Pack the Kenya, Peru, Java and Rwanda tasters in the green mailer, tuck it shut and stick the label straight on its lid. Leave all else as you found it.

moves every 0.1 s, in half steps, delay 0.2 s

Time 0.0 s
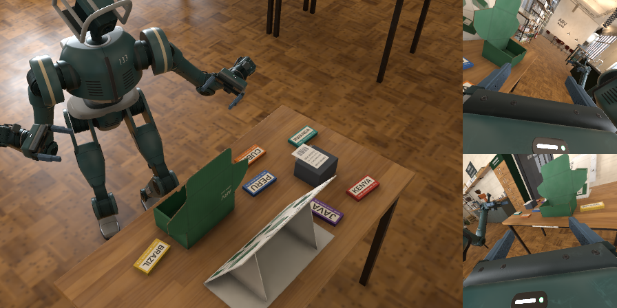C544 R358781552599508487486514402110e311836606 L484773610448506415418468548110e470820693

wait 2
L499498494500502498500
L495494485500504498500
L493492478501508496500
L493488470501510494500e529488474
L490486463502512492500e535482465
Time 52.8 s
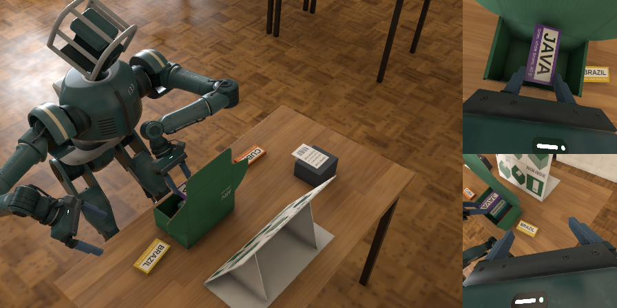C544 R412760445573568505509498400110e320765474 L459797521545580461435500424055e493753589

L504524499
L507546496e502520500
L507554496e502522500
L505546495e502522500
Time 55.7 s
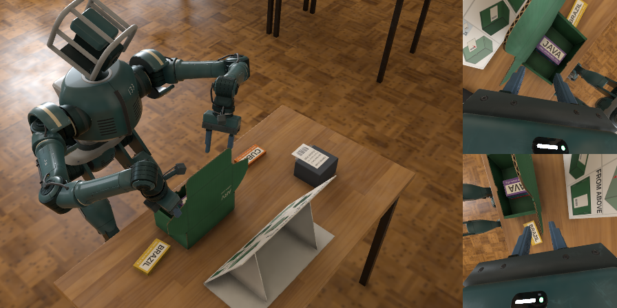C544 R455768471522594526576500435036e379752473 L488766530486593465406499533053e503747618

L560506508503538495500
L552510504503532497500
L545512500501520496500
L537514498500510498500
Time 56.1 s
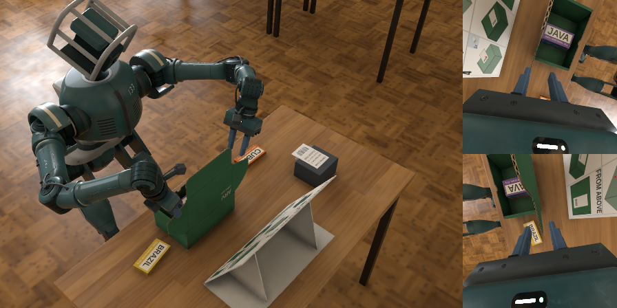C544 R455768471523594526576500435036e379752473 L502766532478594473420499560035e502747615

L521510499
hold
hold
hold
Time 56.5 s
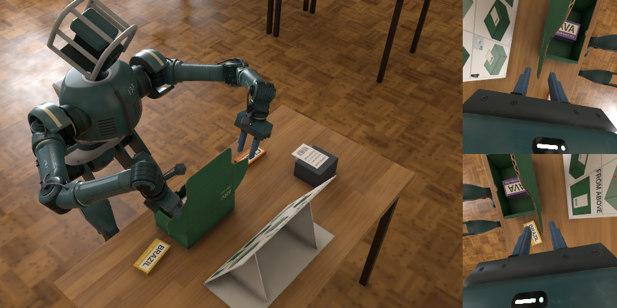C544 R455768471523594526576500435036e379752473 L508769532477594474425499566035e502748612

R498520500500502500500e487504495 L497516493
R498538501500504500500e478506491 L494532488500502500500
R501546504 L491540486
R506544510500502500500 L489538485500502500500
R508538510 L491534488500502500500
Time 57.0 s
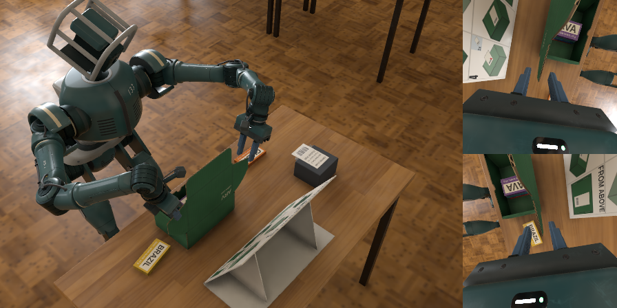C544 R455771471523594526575500434036e376753472 L508771531477594474424500566035e502750612

R506528508 L494526492498502500500
R503514505 L497514497
R502504500
hold
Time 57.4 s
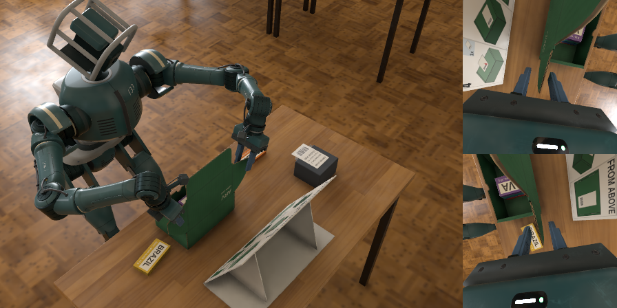C544 R456780473523594525574500433036e375757471 L505779528477594475426500567035e502753611

R500500500500500500465 L500500500500500500464
hold
hold
hold
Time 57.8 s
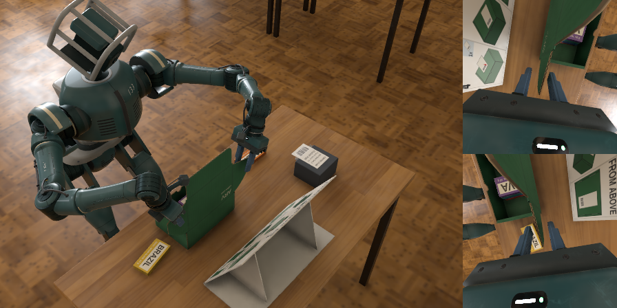C544 R457781473523594525574500433032e376757471 L505780528477594474426500567033e502753612

hold
hold
hold
hold
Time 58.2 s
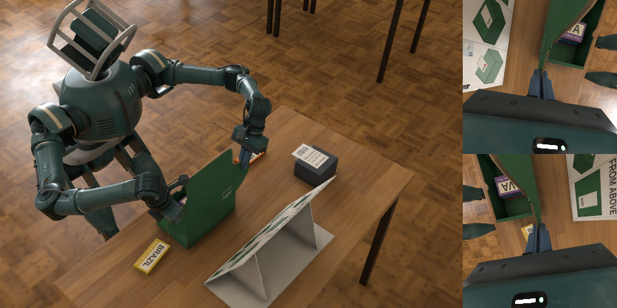C544 R457781473523594525574500433003e375757471 L505780528477594474426500567002e502754612

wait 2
R498500501500510500500 L498500501500490500500
R495500505500520500500 L495500503500480500500
R491500510500534500500 L488500507500468500500
R489500514500544500500 L484500509500456500500
R490502518500552500500 L479500510500448500500
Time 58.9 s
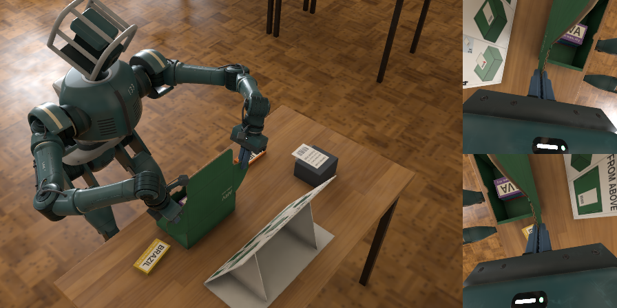C544 R456781473525594524569500428002e374757471 L505780529479594473421500562002e503754613

R489502520500556502500 L478500507500442500500
R493502523501558502500 L478500505502442500500
R495502523501558502500 L477498501502442500500
R497502524501558502500 L476498498502442500500
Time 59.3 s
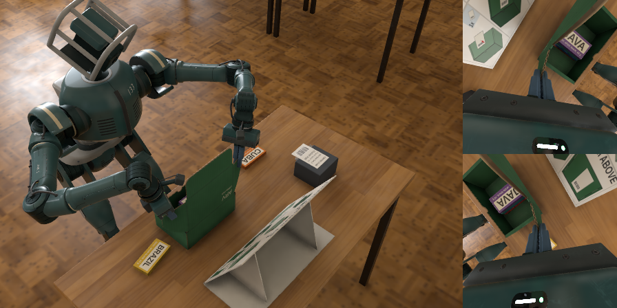C544 R454781476532594514543499410002e367758469 L502780530489594467406500534002e504754620

R498502524501558502500 L476498498500442500500
R501502523501558502500 L477500495500442500500
R503502523501558502500 L477500493500444500500
R505502522501556502500 L478498489502444500500
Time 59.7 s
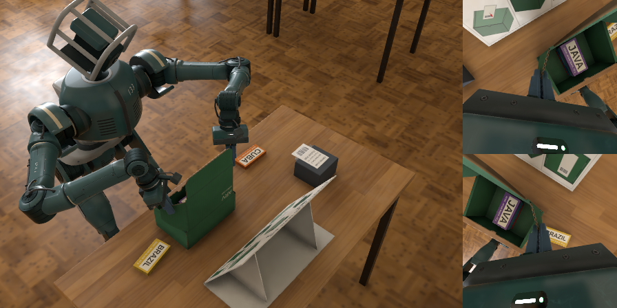C544 R453781481535594498494500400002e366756469 L497780531505594466401500484002e504751621

R508502520501554502500 L480498487502446500500
R510502519501550502500 L482498488500450500500e490480465
R510502517501548502500 L485500486500454500500e488478464
R511502515501540502500 L487498487500460500500
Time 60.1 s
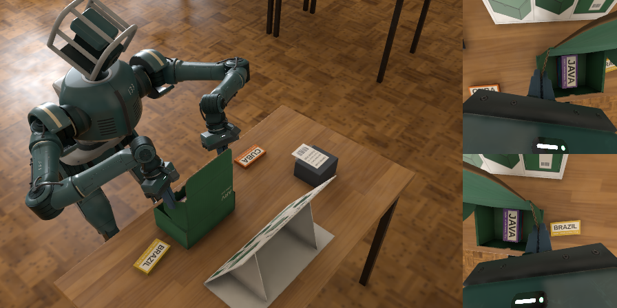C544 R454781486531594484453500412002e371754470 L492780529519594471417500444002e502748615

R507502512500532500500 L490498489500468498500
R501506513497520495500 L489502495495480495500
R492510515492510490500 L485506505490490489500
R483516519486502482500 L478512513484498482500
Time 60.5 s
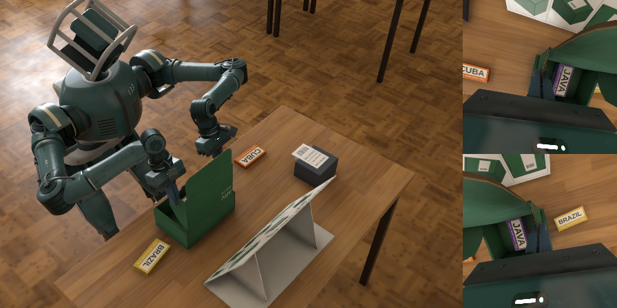C544 R456781488525594476430500429002e378752473 L490780527526594478436500423002e500745608

R477524521479498475500e468512488 L475520519477502474500
R474532523474496469500e464516488 L472528522474504469500
R472540522472496469500 L470534524473506467500
R472544522472496469500 L472540524473506467500
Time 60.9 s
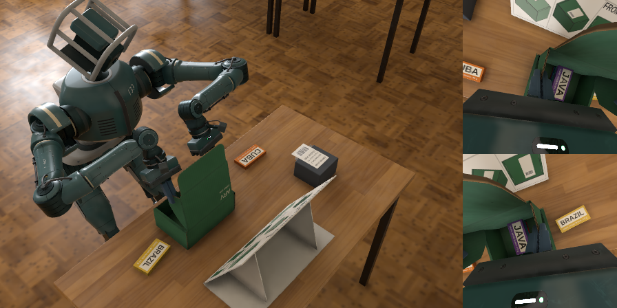C544 R454783492533587465425502434002e374753471 L487782529538588470442498419002e501746612

R475548521472496471500 L472544522475506467500
R479552518474496471500 L477548517474506469500
R484550515475496474500e506524501 L480548514478506472500e497528477
R491544514482496481500e527464506 L486540509484506480500e495506476
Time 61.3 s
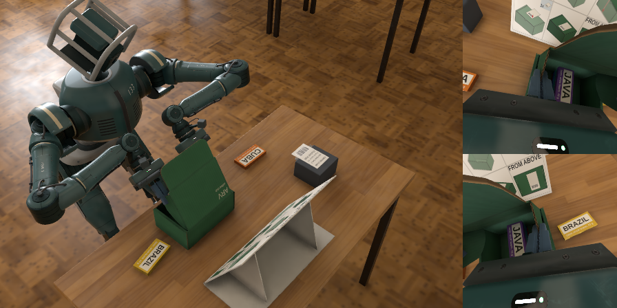C544 R448791497557560444428505431002e369760469 L481790535561561449439496421002e502751614

R495536513490496491500e555402521 L488532506491504488500e492488473
R496534509491496496500e580360545 L491528504492504490500e486464462
R495534503492496498500e587368565 L491528502494506492500e472440451
R495526497492498498500e578400569 L496522501497504493500e466426445
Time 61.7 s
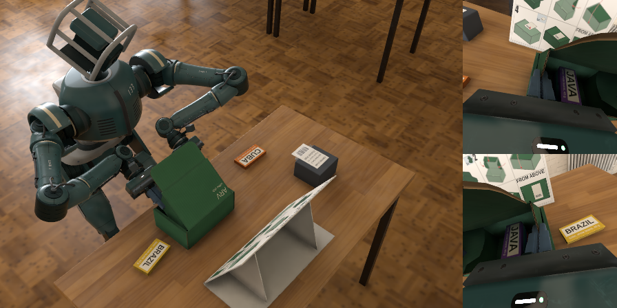C544 R446797499567539437430506429002e376754471 L479796537570540441437495422002e501754608

R497516495499498506500e538434548 L500512502504504499500e474438471
R497504493505498515500e492452515 L502500500513504507500e491454510
R500492492513498524500 L504488499519504517500
R502484490518500529500 L505480497522504521500e515464561
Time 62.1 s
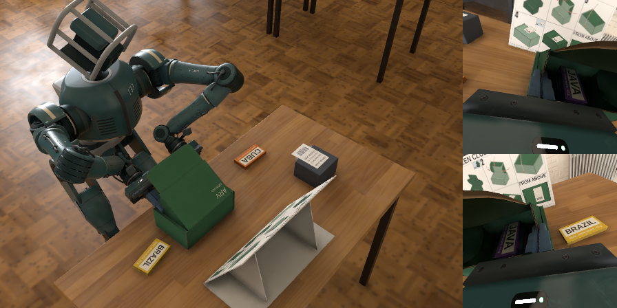C544 R445801500571528435432505427002e391733484 L478800537572529437436496424002e495741597

R505480489518500527500 L507476496522504521500e512470562
R505480489517502523500 L508476494516502518500
R504486491513502515500 L506480493511502515500
R504492493508502510520 L504484493506500510520
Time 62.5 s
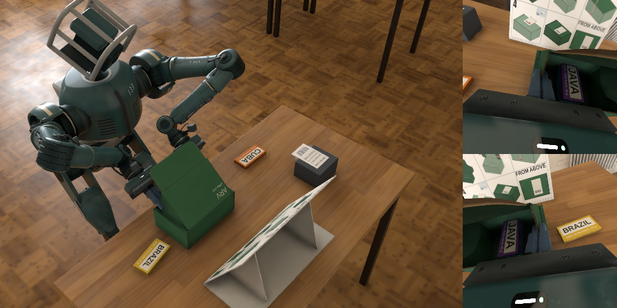C544 R445796499566546441433501426002e380722483 L479796537566548442434499425002e497734607

R503498495505502505500 L503490497501500504500
hold
hold
R500498498
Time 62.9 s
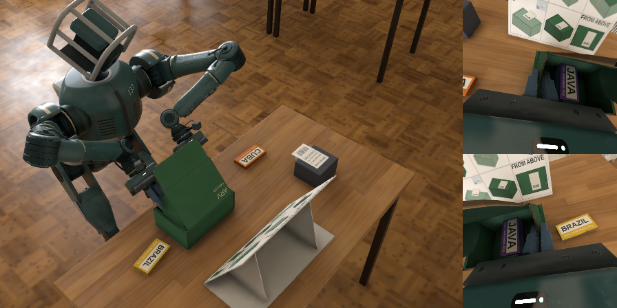C544 R446794498561556444432501427012e374718483 L480793536562556445434499425015e497731612

hold
hold
hold
hold
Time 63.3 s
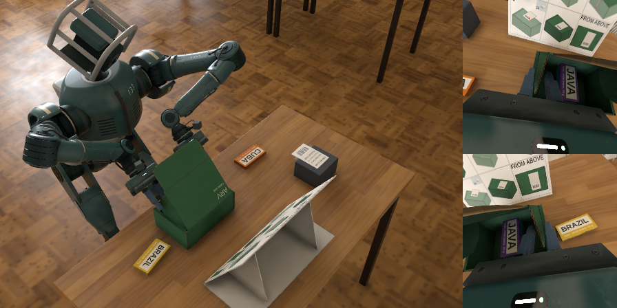C544 R446794497561556444432502427022e373718483 L480793536562556445434499425022e497731612

R495492505501500502500 L495494505502500500500
R487486511e490482508 L488486509503500503500
R479478518e487478511 L480478516
R475476521501500502500e483478510 L482476525500500500497
R475478521509500512500e467476509 L506486538503500505500
